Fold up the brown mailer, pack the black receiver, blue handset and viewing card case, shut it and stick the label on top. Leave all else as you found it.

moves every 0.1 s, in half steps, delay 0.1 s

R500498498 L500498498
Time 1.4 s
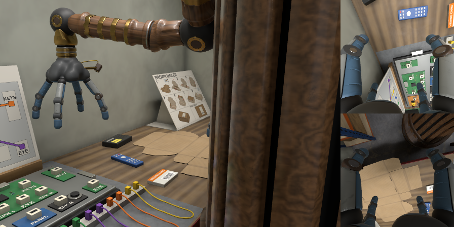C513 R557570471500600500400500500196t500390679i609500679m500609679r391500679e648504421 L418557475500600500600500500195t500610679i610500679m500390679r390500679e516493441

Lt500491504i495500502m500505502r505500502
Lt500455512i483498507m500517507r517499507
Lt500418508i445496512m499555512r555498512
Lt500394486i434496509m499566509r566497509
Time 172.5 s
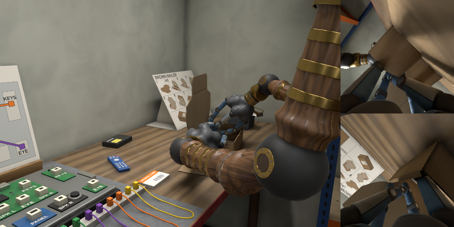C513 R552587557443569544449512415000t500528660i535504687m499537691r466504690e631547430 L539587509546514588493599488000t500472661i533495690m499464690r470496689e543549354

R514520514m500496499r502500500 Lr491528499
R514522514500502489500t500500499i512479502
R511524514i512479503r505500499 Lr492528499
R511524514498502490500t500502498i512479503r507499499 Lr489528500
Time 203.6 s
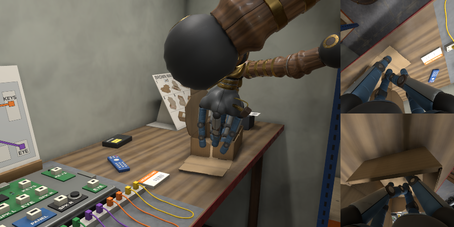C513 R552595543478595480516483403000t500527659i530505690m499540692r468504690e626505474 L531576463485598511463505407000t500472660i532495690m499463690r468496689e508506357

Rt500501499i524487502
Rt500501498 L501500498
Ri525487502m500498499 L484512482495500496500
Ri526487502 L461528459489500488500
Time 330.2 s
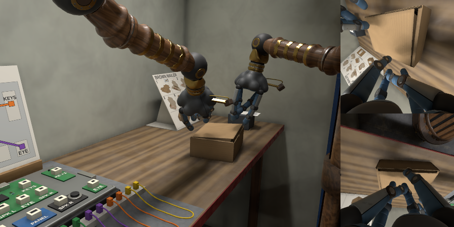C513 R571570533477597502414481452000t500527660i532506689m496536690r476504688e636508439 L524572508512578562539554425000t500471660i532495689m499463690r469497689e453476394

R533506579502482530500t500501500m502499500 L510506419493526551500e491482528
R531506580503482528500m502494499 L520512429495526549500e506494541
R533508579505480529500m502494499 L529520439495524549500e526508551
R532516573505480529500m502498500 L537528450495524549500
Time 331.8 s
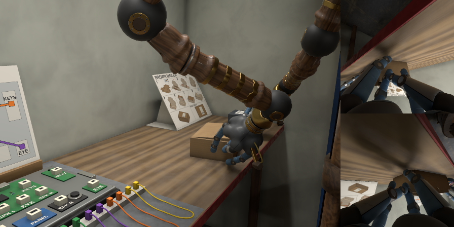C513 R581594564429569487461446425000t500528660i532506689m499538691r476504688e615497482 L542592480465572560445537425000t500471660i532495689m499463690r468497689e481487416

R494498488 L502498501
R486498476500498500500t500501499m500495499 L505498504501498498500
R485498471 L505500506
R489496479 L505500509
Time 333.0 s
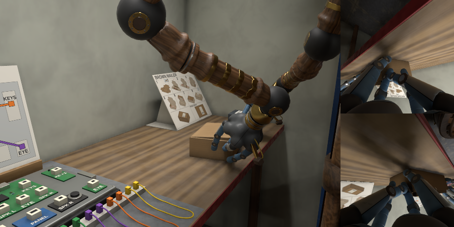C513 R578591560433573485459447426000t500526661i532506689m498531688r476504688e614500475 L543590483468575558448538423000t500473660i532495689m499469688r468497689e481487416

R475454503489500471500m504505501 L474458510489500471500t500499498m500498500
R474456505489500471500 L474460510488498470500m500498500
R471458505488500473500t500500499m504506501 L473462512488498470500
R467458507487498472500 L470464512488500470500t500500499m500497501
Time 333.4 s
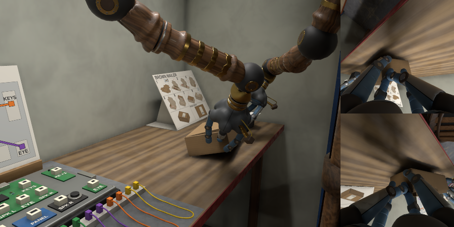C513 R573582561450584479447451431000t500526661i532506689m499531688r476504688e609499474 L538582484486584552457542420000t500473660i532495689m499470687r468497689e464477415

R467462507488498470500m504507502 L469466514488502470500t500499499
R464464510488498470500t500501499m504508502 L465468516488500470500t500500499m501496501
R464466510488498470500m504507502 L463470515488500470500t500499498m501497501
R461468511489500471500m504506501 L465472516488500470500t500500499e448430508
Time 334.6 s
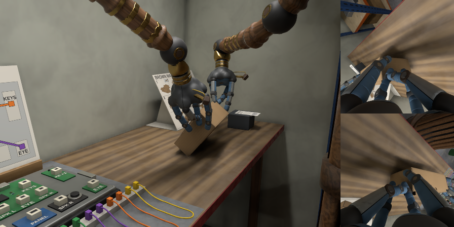C513 R555568568495592460427469439000t500526660i532506689m500531688r476504688e588478499 L521570491531589534478541412000t500475660i532495689m499470688r468497689e436443415

Rm503504501 Lt500500499m501502499
Rm503503501 Lt500499499
R487496500498500496500m503501500 L488496506496500495500t500500499m501502499
R469490507496500489500m502500500 L471492511496500489500t500499499m500502499
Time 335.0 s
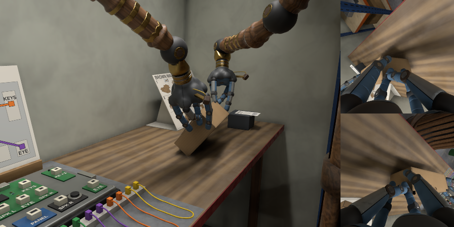C513 R555568568496591460427470439000t500526660i532506689m500531688r476504688e588478499 L521569491532589533478541411000t500475660i532495689m499471687r468497689e436442415

R473490509496500489500t500500499m502500500 L472492513497500490500t500500499m500504499
Rm501499500 L489496507498500496500t500499499m500506498
R515500491502500504500m501498500 L514502495499500504500t500499500m500504499
R535504481506500512500t500501499m501497499 L535506484504500511500t500499499m500505498
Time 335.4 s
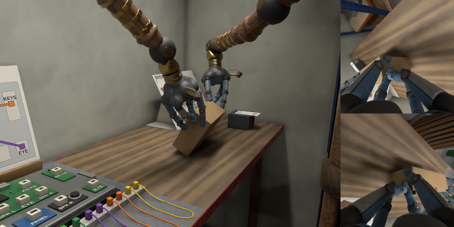C513 R551567570500591458425472440000t500525660i532506689m500530688r476504688e585470506 L517568493535588532480540411000t500476660i532495689m499473687r468497689e435435420

R546510477507500521500t500501500m501496499 L547508478508500519500t500500499m500504498
R547514478510500526500t500501499m501495498e530556442 L549512480510500526500t500499499m500499500
R546520480512500530500t500501500m501495498e533550445 L545516484512500530500t500499500m500495500
R545526482511500531500t500501499m500500499e538544451 L542520485511498531500t500499499m500492501
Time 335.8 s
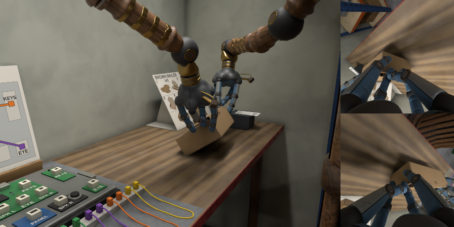C513 R560570566486592464431465437000t500525660i532506689m500529687r476504688e591484492 L526571490522590537473542413000t500475660i532495689m499471687r468497689e439449412

R542528485509500530500m499508501 L542522485511498531500m500492501
R539530485511500529500m499511502 L541526484514498531500t500499500m500497501
R538532484512500530500m499504501 L538528484514500531500m500501501e561562512
R536532483512500530500t500501500m500504501 L536530483514500531500t500498500e566558519
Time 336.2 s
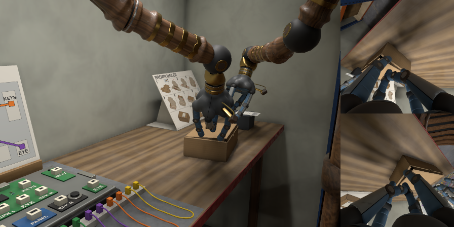C513 R568577563465589472440456433000t500526660i532506689m499537689r476504688e600494481 L534576487502589545464543417000t500474659i532495689m499464688r468497689e449465411

R534534486512500530500t500500501m500502501 L535534484514498531500m500504500e571558517
R531538486512500530500t500502499 L532536485514498531500t500498499
R527540488512502530500t500503498m500500501 L528536487512500530500m500505500
R523538490512502527500t500502499m500498501 L525536487511500529500t500498499m500503500
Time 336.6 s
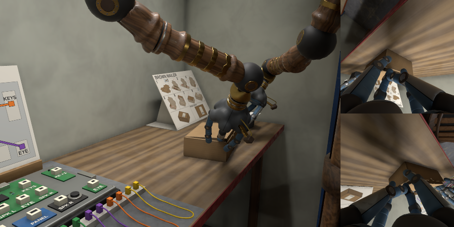C513 R574585560446581480451449429000t500527659i532506689m499540690r476504688e608499474 L540583485482582554454541421000t500472659i532495689m497466688r468497689e464477414

R517536491510500523500t500502498m502494499 L517540488508498526500m505505499
R512540491508500516500t500502499m506491499 L511542493504498521500m513498502
R506538492507500511500m510488499 L505538496501500516500t500499500m520499502
R502534494506500505500m513485499 L501536498497500513500m527510500
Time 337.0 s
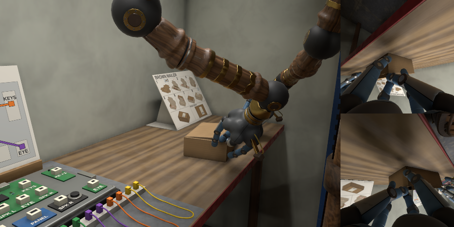C513 R578589559430570484461445426001t500530658i532506689m483550691r476504688e613499476 L544588482468573561448541425000t500471659i532495689m476462688r468497689e478486415

R502528501506500499500t500500501m518479498 L495530494m533506502
R505522514m521474498 L488524483490500503500m538507502
R506516522m524471497 L486518476m541512500
R508510522m525465496 L488512473m542521498
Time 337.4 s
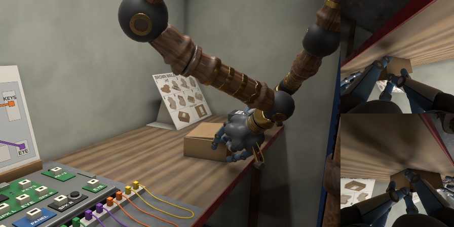C513 R579592562426566485464443426010t500530659i532506689m483560692r476504688e615497481 L543590480465568564446541426000t500470659i532495689m474452690r468497689e482488414

R511506516m524462496 L494512478m543526497
Rm523460493 L501512483m543528496
Rt500501499m501493498 Lm545532494
Rt500501498m497498499 Lm547535493
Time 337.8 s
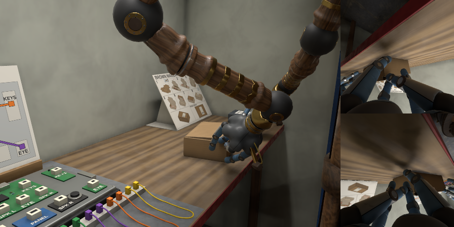C513 R580593565429568486462445425000t500528661i532506689m504536691r476504688e615496484 L541590478465569563447541426005t500470659i532495689m478446691r468497689e479488413

Rm496499499 Lm549536492
Rt500500499m497496499 Lm551542489
R497498500t500502498m498498499 Lm553540489
R494498501t500501499m499499500 Lm553541487
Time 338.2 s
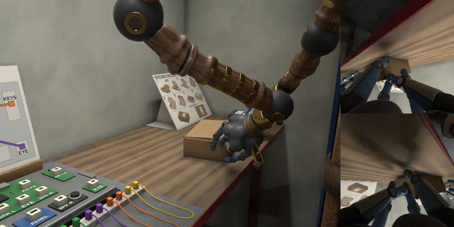C513 R580593565429569486462446425000t500528659i532506689m500536690r476504688e615496483 L541589478465569563447541426001t500470659i532495689m478449691r468497689e479488413

Lm553543486
Rt500501499m499495499 Lm553540487
Rm499499499 Lm553540485
Rm499499499 Lm552539484
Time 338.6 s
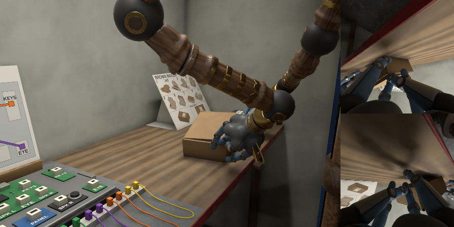C513 R580593565429569486462446425000t500529659i532506689m500536690r476504688e614496483 L542589477465568564446542427000t500470659i532495689m478464689r468497689e479488413

Rm499499500 Lm552534484
R498472499501500498500m499496500 L489502504m539518490
R500430497501502496500t500501499 L480464502t500499499m521499501
R499418482499506492500m500495499 L476452499t500500499m515490504
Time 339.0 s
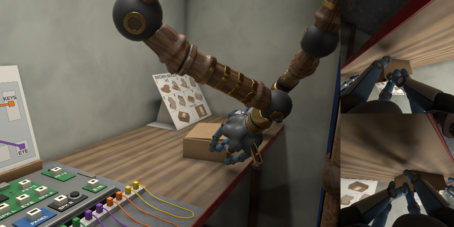C513 R580589565430570487461447425000t500529659i532506689m500537690r476504688e614497481 L540589477465571561446538425000t500472660i532495689m484484683r468497689e479487413

R492430461498510486500m500497499 L474458500497500498500t500501500m514487504e461470511
R484440449499514482500e530530409 L475464503496500495500m513486504e461468511
R480446438498518476500m499499500 L471464508495500494500t500505503
R477450426497522472500 L463462512493500489500t500506504m510492502
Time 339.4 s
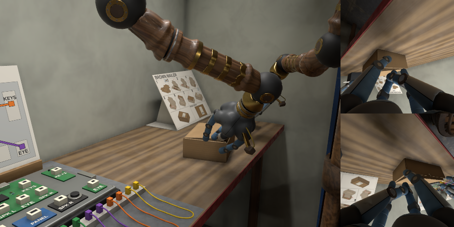C513 R578574558440580493447453429000t500529659i532506689m500536690r476504688e617504462 L535580478467574559447537424000t500472660i532495689m490469687r468497689e470481415

R471462417496524469500 L459462514493500487500t500505504m502493501
R468480407495526464500 L458464515491500485500t500501501m502499500
R468498404495528461500 L455464518491500483500t500498499m502499501
R468514404497528462500 L455464518489500481500m502500501
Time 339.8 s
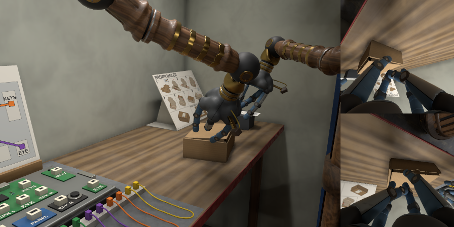C513 R572567539463593501423470443000t500529659i532506689m499538691r476504688e632508442 L526572481475580554451538421000t500477663i532495689m497463689r468497689e457471414

R468522404497528462500 L455464518489502481500t500499500m501501501
R470522408495526461500 L456466517489502481500t500498498m501503500
R481514440497518475500m500497499 L471476511491500488500t500497498m501505500
R494504478497506490500 L489490504t500497498
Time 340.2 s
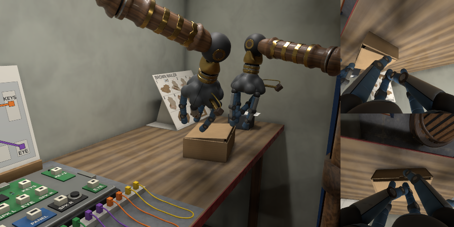C513 R566572519492600503408494461000t500529659i532506689m499538691r476504688e639508437 L517564485486587548455538419000t500474661i532495689m498464690r468497689e444458411

Rm500498500 L500498500500500500500m501502500e498494506
Rm500494499 Lt500499499m501503499
R502500501500500500500m500498500 Lt500499499
Rm500497499
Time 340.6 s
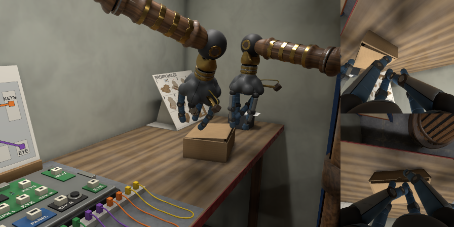C513 R567572519494600503407495463000t500529659i532506689m500537690r476504688e638508437 L516564485487587547456537418000t500473661i532495689m499465690r468497689e442455411

R497500498 Lm500502500
R486502499500496500500
R470508502500492500500m499498500 L501500498
R469514504500494500500 Lm500504499
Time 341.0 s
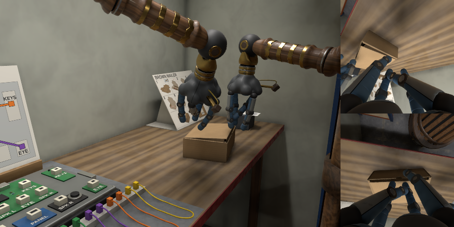C513 R564573519494600503408495461000t500529659i532506689m500537690r476504688e637508437 L516564485487587547456537418000t500474661i532495689m499464690r468497689e442455411

R480520502500496500500m500498500
R493520499m500497499
R498514499m500496499
R501512498
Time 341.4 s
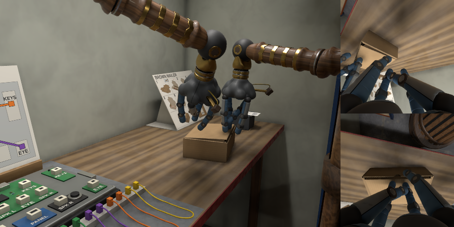C513 R560577519494600502409496458000t500529659i532506689m500537690r476504688e633508439 L516564485487587547456537418000t500474661i532495689m499465690r468497689e442455411

R500512500 Lm500502499
R500514500m499497499
R500512500
R500508500m498496499 Lm500499500
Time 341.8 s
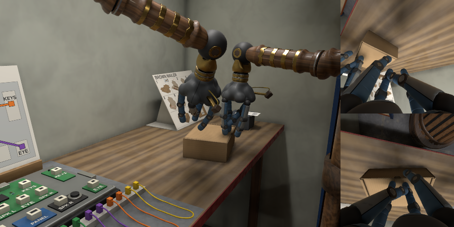C513 R559580519494600502409495458000t500529659i532506689m500536690r476504688e633508439 L516564485487587547456537418000t500473661i532495689m499466689r468497689e442455411

R503504500m498491498 Lm501499501
Rm497491498
Rm497495499 Lm500502500
Rt500501499m497495499 Lm500505499
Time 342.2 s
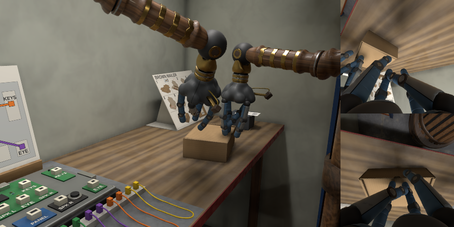C513 R559580519493600502409495458000t500529659i532506689m500535690r476504688e633508439 L516564485487587547456537418000t500473661i532495689m499463690r468497689e442455411

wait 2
R503474500m496494499 L476494524495500491500
R503444502t500500499 L449488549488498480500
R504432511m500498499 L438482560486496476500e464424517
R508434519t500499500m501499499 L441482560487498475500e471420528
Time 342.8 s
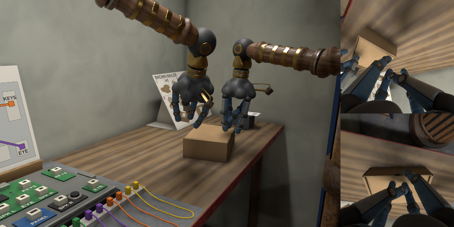C513 R560574520493600502409495458000t500528659i532506689m498535690r476504688e633508439 L511563490493590543459536416000t500473661i532495689m499464690r468497689e439450412

R512438527 L442482559487498475500e477420536
R514446531m500496499 L446482557488498476500e485424539
R510468520t500501500 L466484537492498484500
R505488506
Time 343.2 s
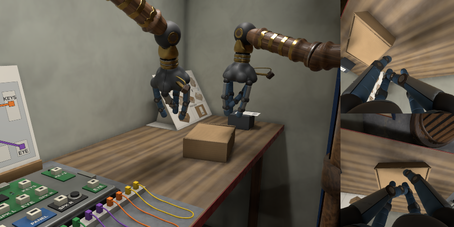C513 R561561526494600503409495458000t500527659i532506689m500535689r476504688e629508442 L498561503509594534467535412000t500473661i532495689m499465690r468497689e434434418

Rm500497499
Rm500496499
Rm500497499
Rt500499500
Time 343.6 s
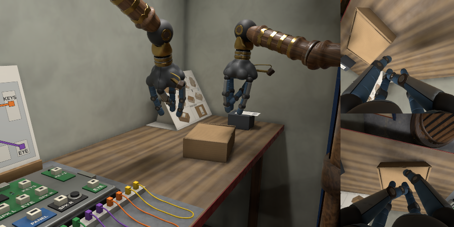C513 R562559527494600502409495458000t500528659i532506689m500533689r476504688e628508442 L497559505511594532469534411000t500473661i532495689m499465690r468497689e433431419

R502502501 L502500501
Rm500498499
hold
R504500498t500501500m500499500
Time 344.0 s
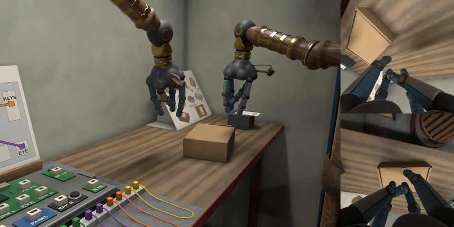C513 R562560527494600502409495458000t500527659i532506689m500533688r476504688e628508442 L497560505511594532469534411000t500473661i532495689m499465690r468497689e434431420

Rm500500501
hold
Rt500494505i507499502m500503501r489500502
Rt500464522i534498503m500522501r453499504
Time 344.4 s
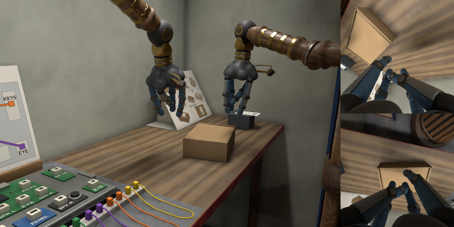C513 R562560527494600502409495458000t500528660i532506689m500535690r476504688e628508442 L497560505511594532469534411000t500473661i532495689m499465690r468497689e434431420

R501498498t500426531i577496491m500549498r411497491
Rt500397519i594496473m500562492r397497473
Rt500401496i577496466m501554488r423497466
Ri543498474
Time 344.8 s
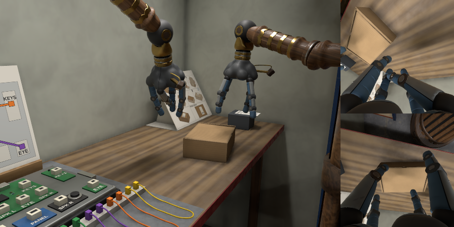C513 R562560527494600502409495458136t500433691i617501678m500588687r381501677e628508442 L497560505511594532469534411000t500473661i532495689m499465690r468497689e434431420

Rm500514494r484499487
Ri506500495m500504498r492500493
Rt500499499r493500494
R511500509502508504500t500507500m500495500
